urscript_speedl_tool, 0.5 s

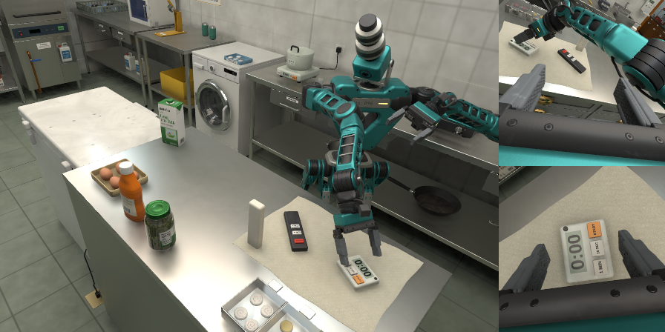R 330 720 659, 21 78 -59, -94 0 -33, 94. L 516 509 1008, -81 28 -51, -58 -27 77, 94. Camera 789, 2 55 83, 100 -3 0

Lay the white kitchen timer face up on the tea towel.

speedl(in_tool([0.110, -0.001, -0.158, 0.00, 0.00, 0.00]), a=5) # right
rq_move(0) # right
speedl(in_tool([0.000, 0.000, 0.000, 0.00, 0.00, 0.00]), a=5) # left
rq_move(0) # left
